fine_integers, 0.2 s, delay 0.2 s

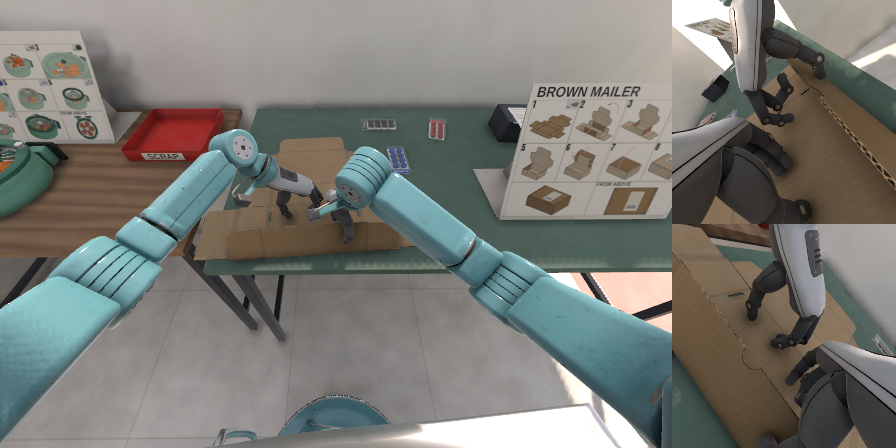R 514 -47 30, -19 -4 -98, 96 20 -20, 41, tips 13 8 117, 15 85 116, 6 44 74. L 584 42 17, 1 0 -100, -15 99 0, 41, tips 16 -17 124, 21 -73 125, 4 -73 125. Base. Camera 163 -7 511, 60 -5 -79, -9 -100 0
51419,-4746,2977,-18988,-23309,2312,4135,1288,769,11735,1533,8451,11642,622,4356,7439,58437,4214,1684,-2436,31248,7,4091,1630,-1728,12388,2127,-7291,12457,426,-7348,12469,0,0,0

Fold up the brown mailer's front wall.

49527,-5094,2565,-18682,-22738,3237,3770,1515,1078,11557,1542,8388,11639,624,4355,7430,58215,4478,-401,-2446,31332,-78,2629,1573,-2187,12397,2120,-7301,12526,427,-7422,12487,-5,7,1
